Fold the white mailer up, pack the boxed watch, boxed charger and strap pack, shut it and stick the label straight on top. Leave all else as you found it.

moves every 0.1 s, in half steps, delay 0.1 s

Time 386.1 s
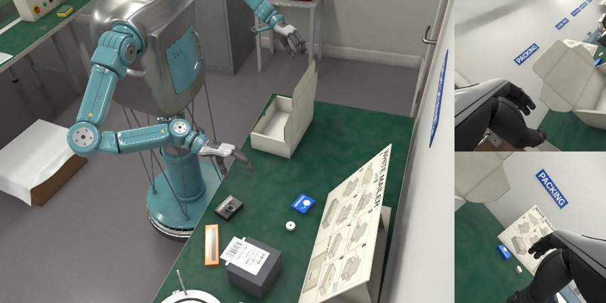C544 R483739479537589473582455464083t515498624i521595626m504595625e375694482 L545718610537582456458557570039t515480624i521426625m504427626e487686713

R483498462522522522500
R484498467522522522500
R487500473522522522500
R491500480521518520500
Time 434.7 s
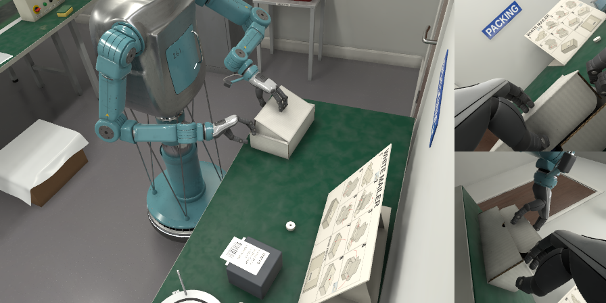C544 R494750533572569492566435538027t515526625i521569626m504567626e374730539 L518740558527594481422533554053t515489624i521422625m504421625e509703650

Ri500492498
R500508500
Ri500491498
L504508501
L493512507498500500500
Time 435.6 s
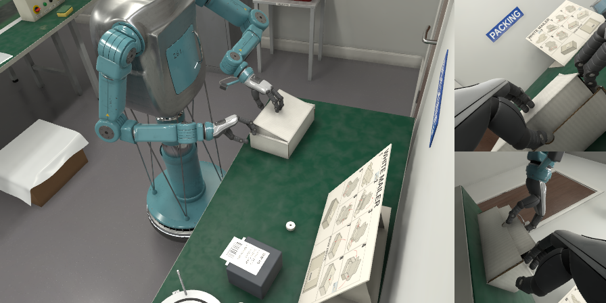C544 R494750533572569492566435538027t515526625i521568625m504567626e374730539 L514743561530593479424537553045t515481624i521422626m504420626e507707654

L493518505518500524500i500498500e510488488
Ri500490498 L495518503516500521500
Ri500490497 Lm500506500
R502502500500500500500 L502500500498500498500i501502500m500507500
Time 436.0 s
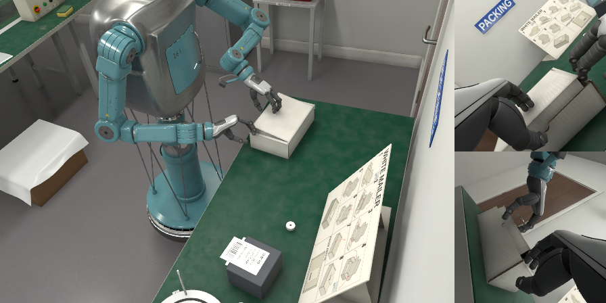C544 R494750533572569492566435537027t515526625i521568626m504567626e374730538 L512744562520597486420524556052t515485624i521419625m504416625e509705652

L502500498498500498500i501503500m501508499
Lm501507499
L500502500m501505499
Li499500500m500504500
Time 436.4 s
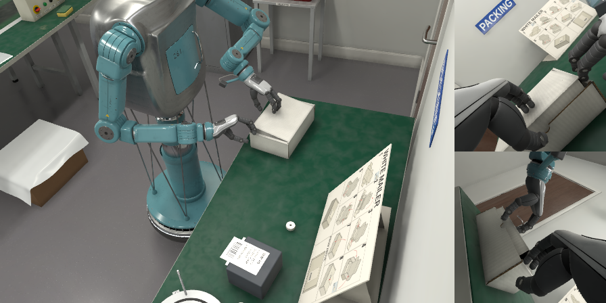C544 R494749533573568493565434537026t515526625i521566625m504567626e374730538 L513744562521597485421526555049t515485624i521422625m504422625e508705652

L500506502i500499500
R498508500497500506500 L498518502505500505500
R495506495495500507500i499493498 L495530503506500509500
R478480478 L495534505506500509500
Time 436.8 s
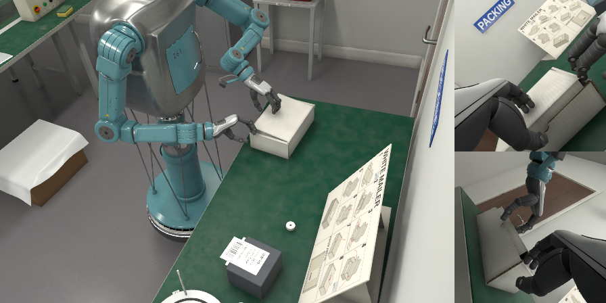C544 R493749533572569493566435538026t515526625i521567625m504567626e374730539 L512746562519597487420523556049t515485624i521421625m504422625e508705652

R459454456497502504500 L497526504
R457452437502510498500i500501500 L500512500m500502500
R465474424505516495500i500506502e466482475 Lm500501501
R472488409507522493500i500507502e471482468 Lm500500501
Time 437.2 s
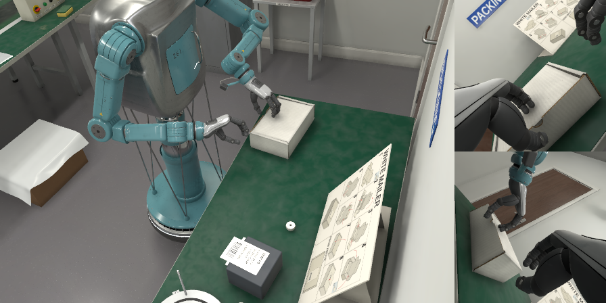C544 R486742523571569490568435534023t515526625i521561624m504567626e369728537 L512748562517598488420521556048t515485624i521421625m504424625e507706652

R472494397509524494500
R471494393509524494500 Lm500499501
R470494395507524493500
R470494395507524493500 Lm500498501
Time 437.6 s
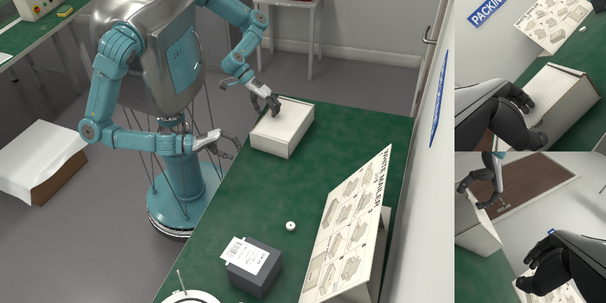C544 R479740499572566481569430517026t515526625i521567626m504567626e363724530 L512748562518598488420521556048t515485624i521421625m504423625e507706652

R471494393509524494500
R471494393509524494500
R470496395507524493500 Lm500497502
R470496395507524493500
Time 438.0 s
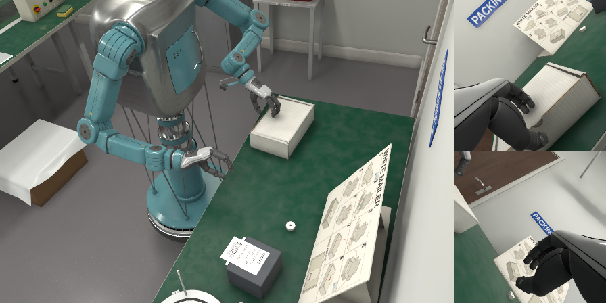C544 R473738476572564473567426501026t515526625i521567626m504567626e364724528 L512748562517598488420521556048t515485624i521421625m504423625e507706652

R473494393509524494500
R473494393509524494500e522504478 Lm501496502
R473494393509524494500e527504476
R472494395509524494500
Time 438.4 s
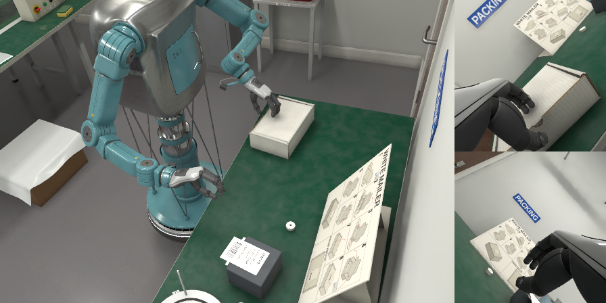C544 R467737457570563467562423486026t515526625i521567626m504567626e367725524 L512748563518598488420521556048t515485624i521421625m504423625e507706652

R471494393507524493500 L500508500m500495502
R471494393507524493500
R473494402509522496500
R483496438507514497500
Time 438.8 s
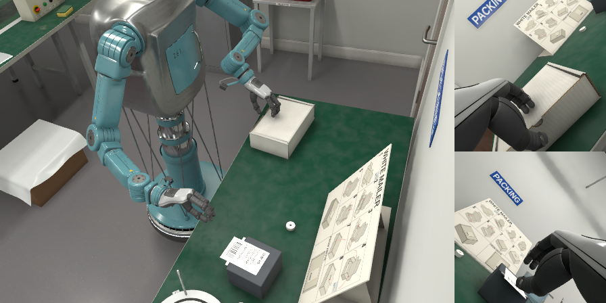C544 R460735432567562459554421470026t515526625i521567626m504567626e373724515 L512748563518598488420521556049t515485624i521421625m504422625e507706652

R494500477 Lm500495501
hold
Lm501494501
Lm501494502
hold
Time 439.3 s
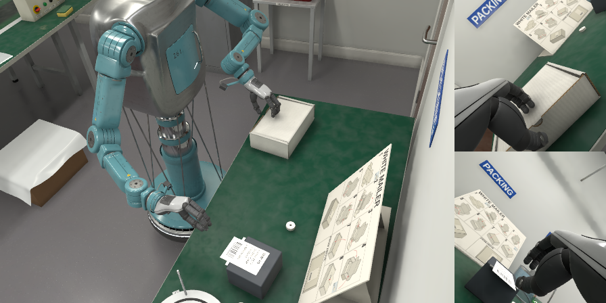C544 R459735429566562458553421468026t515526625i521567626m504567626e374723514 L512748563517598488420521556049t515485624i521421625m504421625e507706652

R502504498498502500500 L504500501t500497500i500503500m500500501
R509524494494502491500 L509468506t500495500i500505500m500504500
R519548487489500482500 L518436511502502502500m500505500e526466511
R527558487486500475500 L524440513504514503500t500496500i500505500m500506499
R531552485484500475500 L529468509506526503500t500500501i500501500m499500500
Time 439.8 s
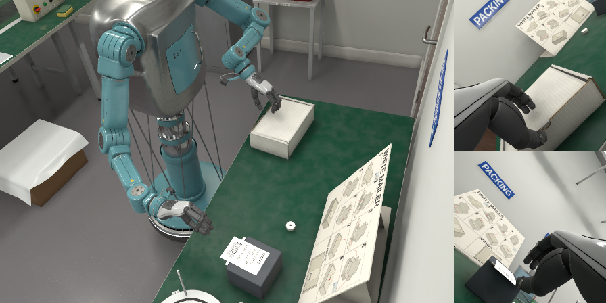C544 R462741427571553454546415472026t515526625i521567626m504567626e391729518 L514740564516598489421520558041t515481624i521425625m505425625e511701655

R536538482489502482500 L539484509507532505500t500496500i500503500m500501500
R541524477 L549488511509534506500t500499500i500501500m500502500
R539514477 L553486512507536505500t500497499i500502500m500502500
R532506479 L553486512507536505500t500493498i500505499m500503499
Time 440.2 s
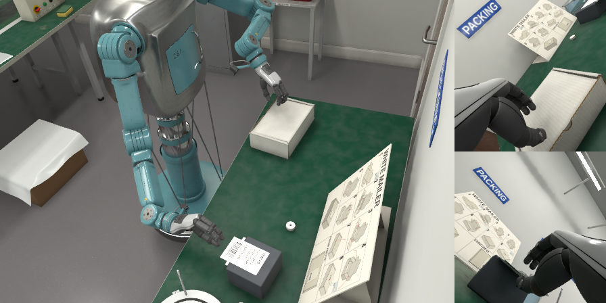C544 R470748423576542451535409477026t515526625i521567626m504567626e405727512 L522737566511599492436513575036t515479624i521428625m504427625e516692663

R528502483 L555486512507534505500t500499500i499500500m500501500
R523500484500500500500 L555486512509534506500i500498500
R514500488 L553488512509536506500t500503501e517450509
R505500495 L553486512507536505500e516450501
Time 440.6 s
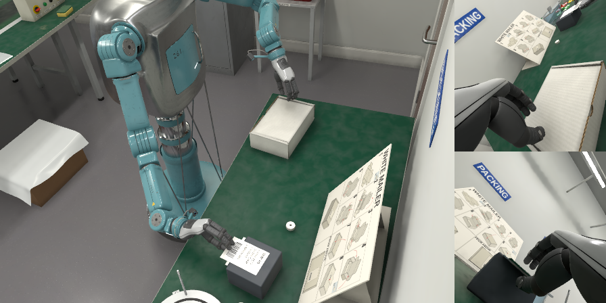C544 R475748419576542451535409477026t515526625i521567626m504567626e409724507 L533734569505600496457506590034t515477624i521429625m504428625e520682666

L555486512507534505500e511462494
L553486512508534503500
L551488509509536504500
L549488509507534505500
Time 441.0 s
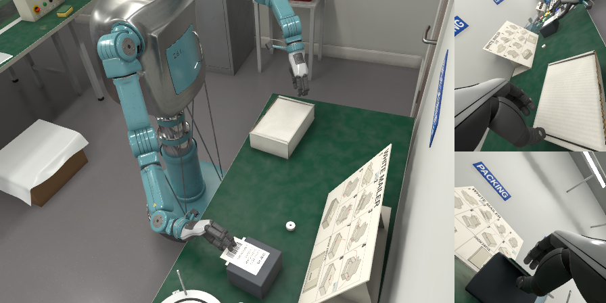C544 R476748419576542451536409477026t515526625i521567626m504567626e409723507 L545731572501600500480500598035t515478624i521428625m504428625e522675663

L530492505503522505500
L509496504502508500500
hold
hold
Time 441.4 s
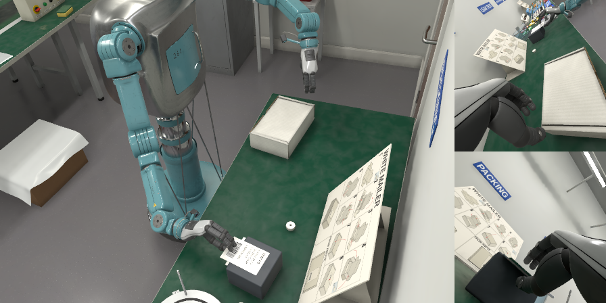C544 R476748419576542451536409477026t515526625i521567626m504567626e409723507 L550729573499600503493497600035t515478624i521428625m504428625e522675661

hold
hold
hold
L498500500
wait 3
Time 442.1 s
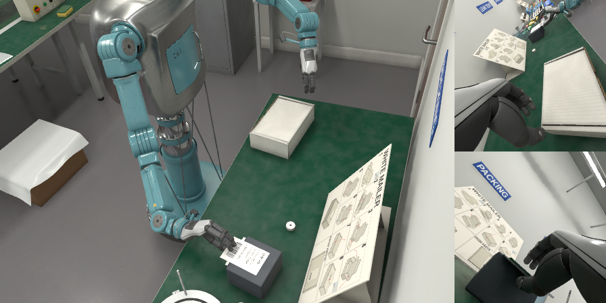C544 R476748419576542451536409477026t515526625i521567626m504567626e409723507 L550729573500600503493497600035t515478624i521428625m504428625e522675661

Rt500506500i500494500m500494500
hold
Rt500506500i500494500m500494500
Rt500505500i500494500m500494500
Rt500505500i501494500m500494500
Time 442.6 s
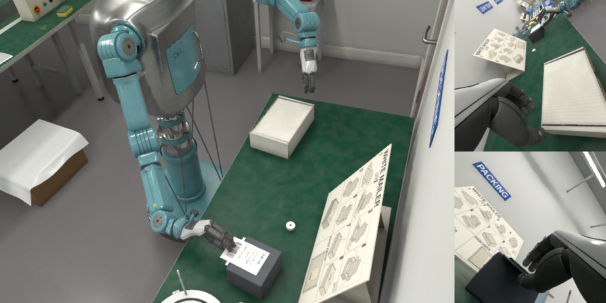C544 R476748419576542451536409477012t516533625i521560626m504560626e409723507 L550729573500600503493497600035t515478624i521428625m504428625e522675661

Rt500505500i500493500m500494500
Rt500505500i500493500m500494500
Rt500505499m500494499
Rt499506500i500497499m500498499
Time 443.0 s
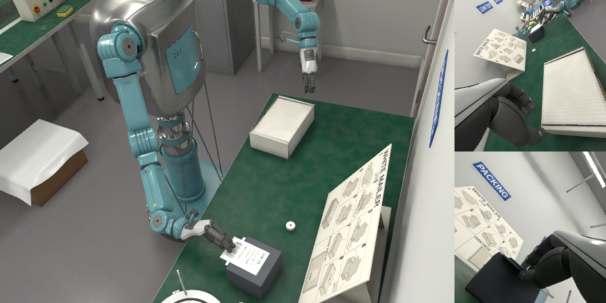C544 R476748419576542451535409477001t516538625i521553627m504553626e409723507 L550729573500600503493497600035t515478624i521428625m504428625e522675661

Rt500504498i500495498m500498498
Rt501508497i500493497m500497498
Rt501512495i499492497m500496498
hold
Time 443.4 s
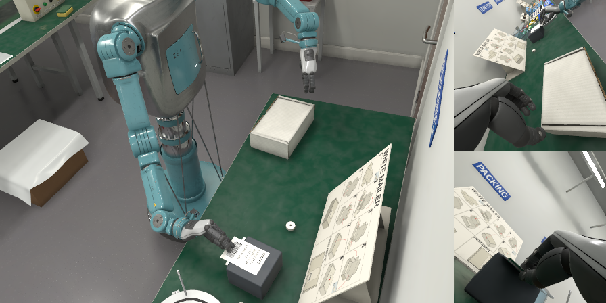C544 R476748419576542451535409477000t515538625i521551626m504552625e409723507 L550729573500600503493497600035t515478624i521428625m504428625e522675661

R498500502i499494497m500498499
R491486504 L500500500
R484470511
R475460516e468522533
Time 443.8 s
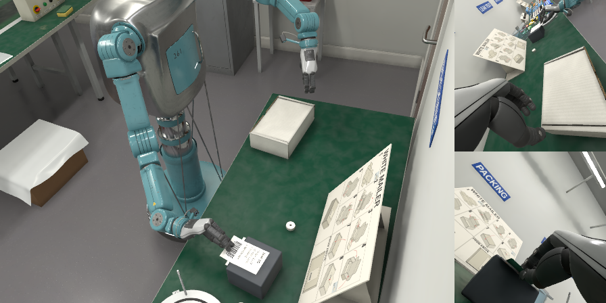C544 R474745420576542451536409477000t515539624i521549625m504552625e406725510 L550729573500600503493497600035t515478624i521428625m504428625e522675661

R477456516e468518529
R477460514e465514524
R475462516e462510521
R470464519e462508521
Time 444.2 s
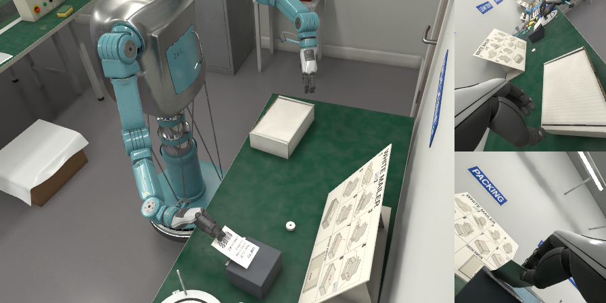C544 R469736423576543451536410477000t515539624i521549625m504552625e399729515 L550729573500600503493497600035t515478624i521428625m504428625e522675661

R475462524500500500500e457508523
R499450538505504507500e441506524
R525438553508508514500e415492509
R530450556506508511500e412478490
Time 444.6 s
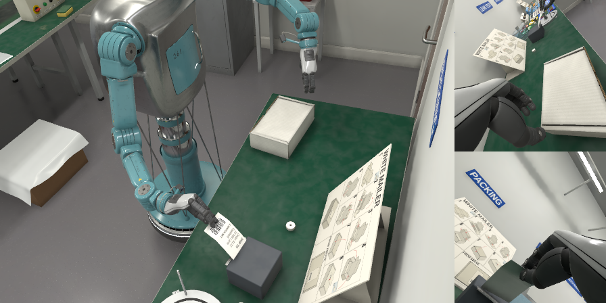C544 R468726431572548450540412473000t515539624i521549625m504552625e385729519 L550729573500600503493497600035t515478624i521428625m504428625e522675661

R522472547505504505500e418466469
R520482536504504503500e416440436
R520484536504504503500e414404401
R519492540503504505500e442402406
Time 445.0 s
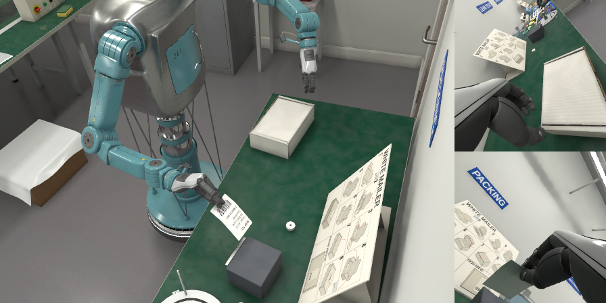C544 R473722440568553449542415469000t515539624i521549625m504552625e367716506 L550729573500600503493497600035t515478624i521428625m504428625e522675661

R526494558505504507500e476426429
R536496580508506510500e503456450
R542502595510508512500t503511496i500497498e522482467
R543500599510508512500
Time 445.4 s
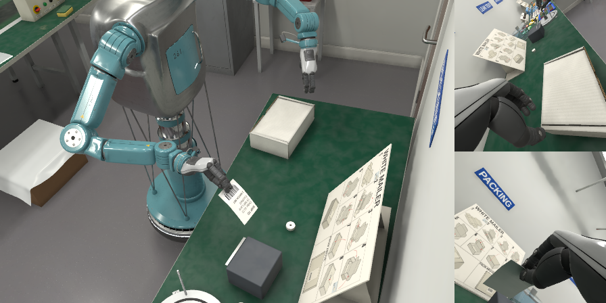C544 R480722455563559449546419463000t515539624i521549625m504552625e366705495 L550729573500600503493497600035t515478624i521428625m504428625e522675661

R543498599508508512500
R543500599506506509500
R545500600505502505500e559556531
R545500600504502503500e562556540
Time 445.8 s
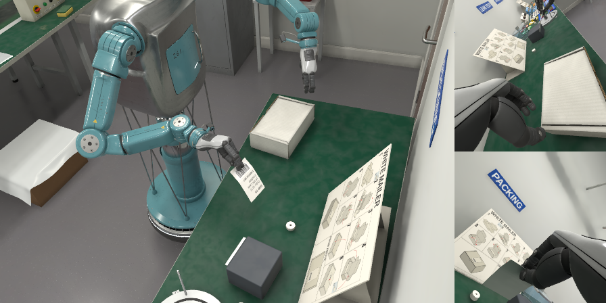C544 R489722477556566450549425457000t515539624i521549625m504552625e377715498 L550729573500600503493497600035t515478624i521428625m504428625e522675661

R543498599502500502500e564554548
R543500599e563552558
R543500599e560546562
R543502599498496498500e557540565
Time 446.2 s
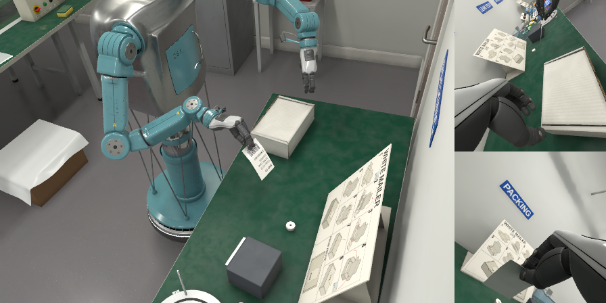C544 R498722498555567450550425456000t515539624i521549625m504552625e390726510 L550729573500600503493497600035t515478624i521428625m504428625e522675661

R542502601497494495500e551532564
R540504601495494493500e547526564
R541500599494494491500e544520561
R541502599492492490500e540516558
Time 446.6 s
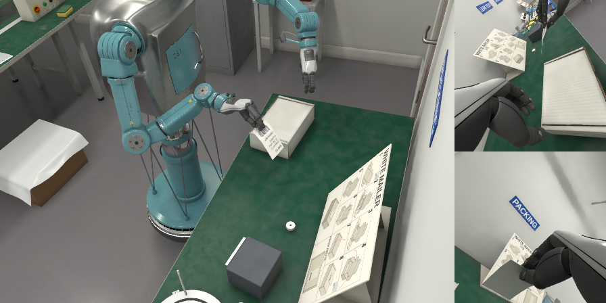C544 R507722519560562450548422461000t515539624i521549625m504552625e401731524 L550729573500600503493497600035t515478624i521428625m504428625e522675661

R541502599492490488500e539510554
R540504601492488488500e540506550
R540504601490488486500e540502546
R541506599490488486500e543500542
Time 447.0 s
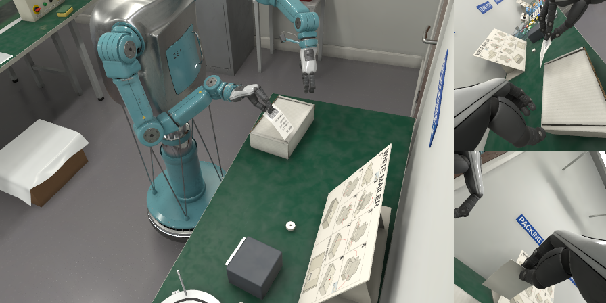C544 R516722540569553451544415470000t515539624i521549625m504552625e409733535 L550729573500600503493497600035t515478624i521428625m504428625e522675661

R537518588491488484500
R531534575491488484500
R518548548494490489500
R507554520
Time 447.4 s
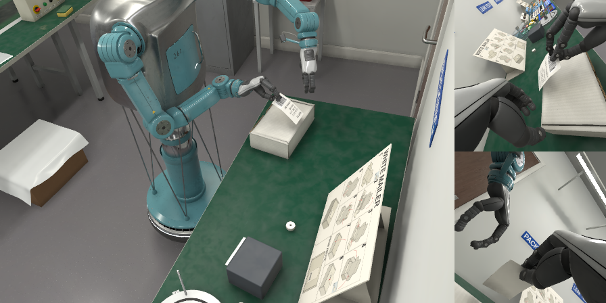C544 R523728556577542453536409478000t515539624i521549625m504552625e416732541 L550729573500600503493497600035t515478624i521428625m504428625e522675661

R495548505
R487538506 L498502500
R482534509 L485506481
R482532511 L469514458
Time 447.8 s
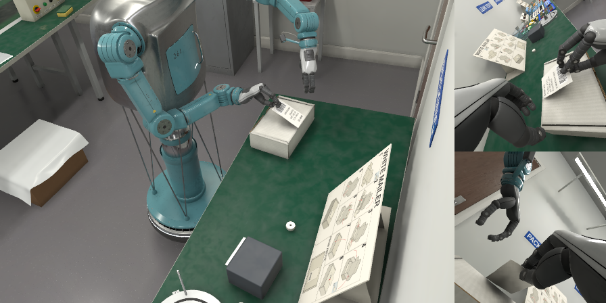C544 R520737557578542454536409479000t515539624i521549625m504552625e415733541 L549730572500600503493497600035t515478624i521428625m504428625e522675660

R484534509 L458518441
R486532508 L456520439e500504455
R491522504 L458518439
R496510501t503512496 L460518442
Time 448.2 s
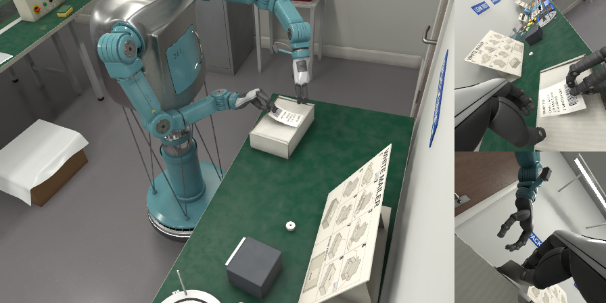C544 R518743559578542454536409479000t515539624i521549625m504552625e413733542 L540734559500600503493497600035t515478624i521428625m504428625e522677651

L461526446
L466532453
L477538469
L490542488
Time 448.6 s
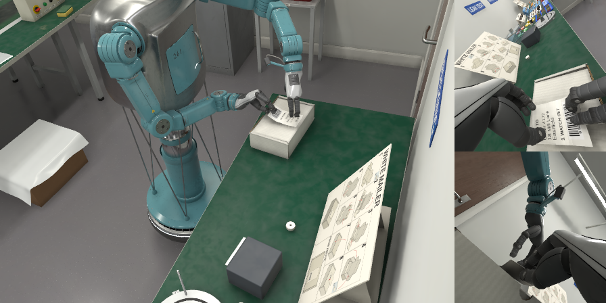C544 R517743559578542454536409479000t515539624i521549625m504552625e413733542 L533739550500600503493497600035t515478624i521428625m504428625e521679643

L498540500
L502536502
L502524500
hold
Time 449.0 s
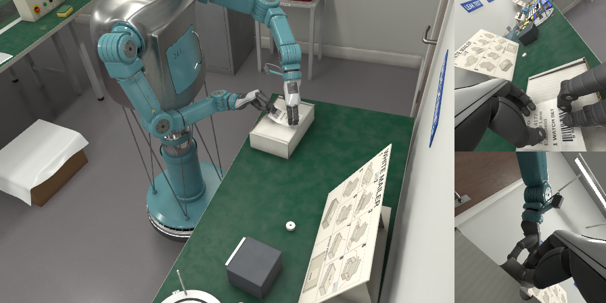C544 R518743559578542454536409478000t516539624i521549625m504551625e413733542 L533746549500600503493497600034t515479624i521428625m504430624e519684641

Lm500498501
hold
Li499499501m500497501
Rt502508498i500498499m500499500
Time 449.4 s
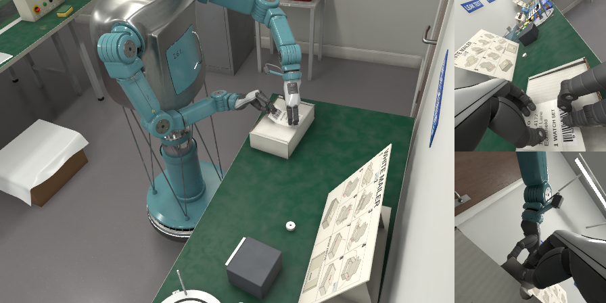C544 R518743559578542454536409478000t516539624i521549625m504551625e413733542 L533746549500600502493498600035t515479624i521429625m504430625e519684641

R500498502t500501500i500499500m500499500 Lt499499500m499497502
Rt500499500i500501500m500501500 Lm499497502
Rt500499500i500502501m500502500 Lt500498500
Rt500499500i500503501m500503500 Li500498501
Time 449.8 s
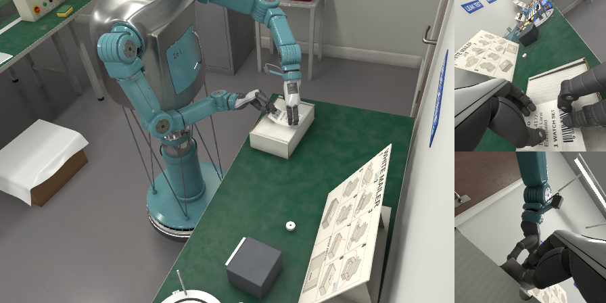C544 R517743559578542454536409479000t515536625i521549625m504551625e413733542 L533746549500600502493498600035t515479624i521429625m504429625e519684641

Rt500499499i500506501m500504500
Rt500493499i500511501m500508500 Lt500498500i500497501m500496502
Rt500489499i500514500m500510500 Lm500496501
Rt501489499i500513500m500508501
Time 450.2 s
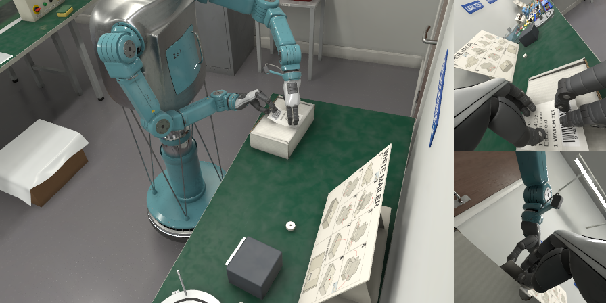C544 R517743559578542454536409479015t515529624i521558626m504560625e413733542 L533746549500600502493498600034t515478624i521429626m504429625e519684641

Rt501492499i500507499m500505501 Li500496500m500495501
hold
hold
Rt500495501
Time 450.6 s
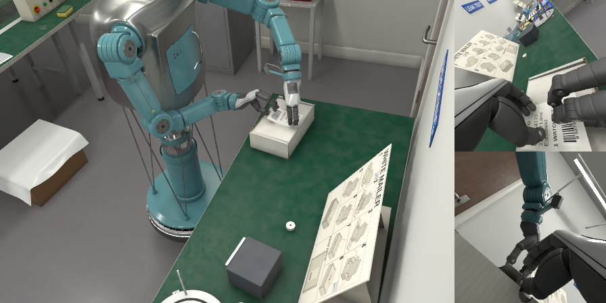C544 R518743559578542453536409479024t515526623i521565625m504565625e414733542 L533746549500600502493498600034t515477624i521429625m504428625e519684641

Li500496501
R498502502 Lm500496502
R500500502 Lt501500500
R500498500
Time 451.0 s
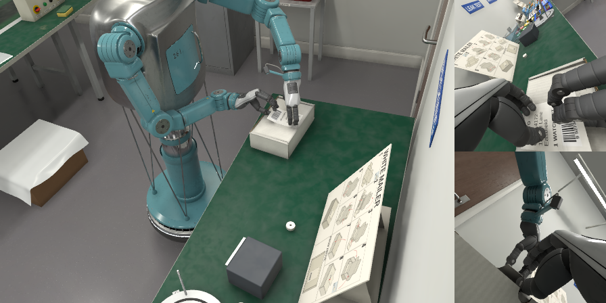C544 R518742559578542454536409479025t515524624i521565625m504565625e413733542 L533746549500600502493498600034t515477624i521429625m504428625e519684641

R500494500t501497501 Lt500501500
R498492500
R498492500t501500501
R498494502t500502500 Li500495500
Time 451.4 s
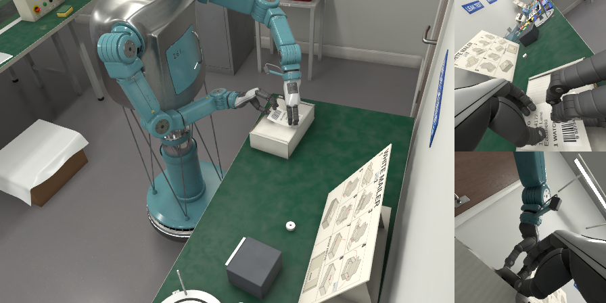C544 R517741559578542454536409479029t516521625i521565625m504565625e413733542 L533746549500600502493498600034t515478624i521429625m504428625e519684641

R498496502t500505500
R496498501t499507500
R493500505
R489502506 Lm500495502
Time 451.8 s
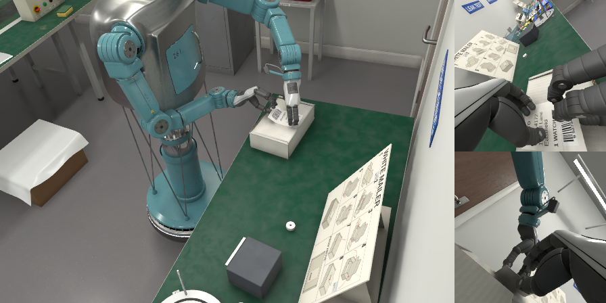C544 R516740560578542454536409479022t515528625i521565625m504565625e412733542 L533746549500600502493498600035t515478624i521427625m504428625e519684641

R486502508t500501499
R482500509 Li500498501
R479500512
R482500511 Li500499501
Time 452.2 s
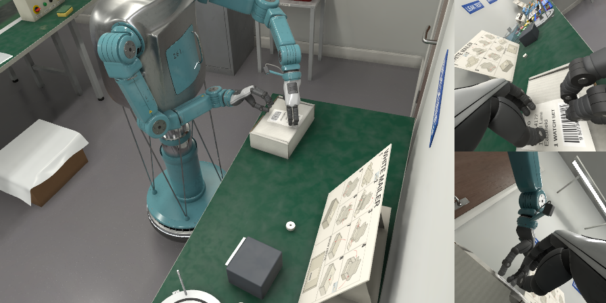C544 R512740562578542454536409479021t515529624i521565625m504565625e409734543 L533746549500600502493498600036t515478624i521427625m504428625e519684641

R491500504
hold
Li500499500m499495502
hold
Li500500501
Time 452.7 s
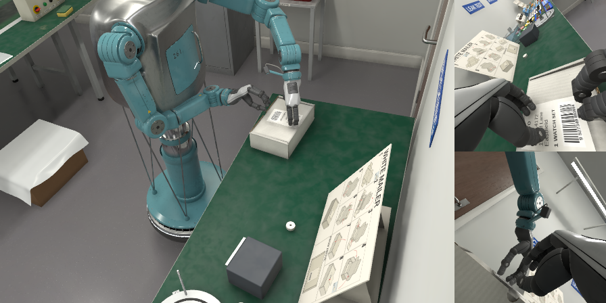C544 R511740563578542454536409479021t515529624i521565625m504565625e408734543 L533746549500600501493499600036t515478624i521427626m504428625e519684641

Li500500501
hold
Li501500500
Lm500496502
Li500500499
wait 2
R479474482501500504500 L499514506500500502500m500496502
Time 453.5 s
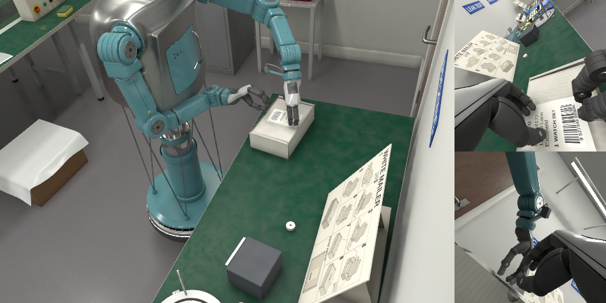C544 R511740563578542454536409479021t515529624i521565625m504565625e408734543 L533746549500600501493499600035t515478624i521428625m504428625e519684641

R455450459504500509500 L499514508496500501500
R443454433508500512500e434496441 L499514508492500501500
R445470415508502514500e435490431 L499512508492500501500
R448480407508502514500 L499500506
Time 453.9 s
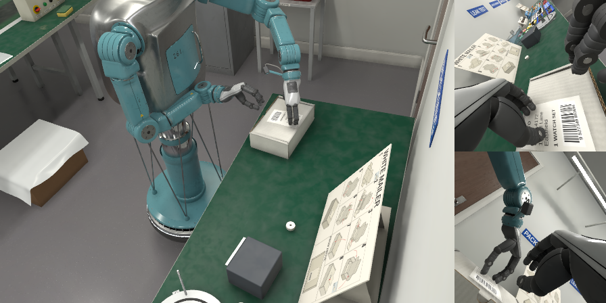C544 R501732553575549456542413475021t515529624i521565625m504565625e396733532 L533746549500600496493504600035t515477624i521428625m504427627e519685645

R448484407508500514500 L497486504m500498500
R448484407508500512500 L486484508506500501500t500502500e507482505
R446484407506502511500 L473490513510500500500t500501500m500503498e508480501
R446484407506502511500 L473504513512500500500
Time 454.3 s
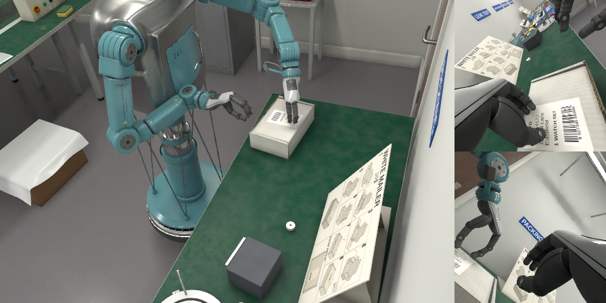C544 R490729533570559459551419470021t515529624i521565625m504565625e382727516 L531744551500600497493503600037t515478624i521428625m504425627e520683646

R451484414506502511500e450442420 L480512511510500502500m500503499
R469490446 L489518504
R489496480 L496522501
L500516502496500499500
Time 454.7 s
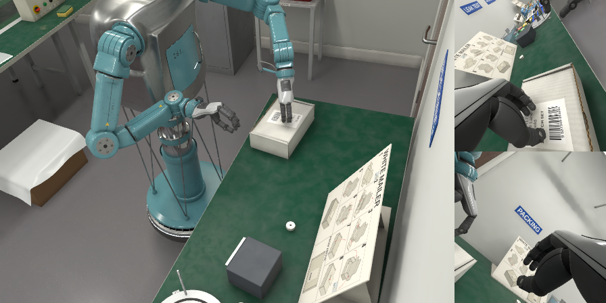C544 R481727519566564461555423467021t515529624i521565625m504565625e375719505 L527746553500600503493497600035t515479624i521428625m504428625e519683646

L499514506494500499500
L499512506492500501500i500500501
L499510508490500500500
L499496506m500499501
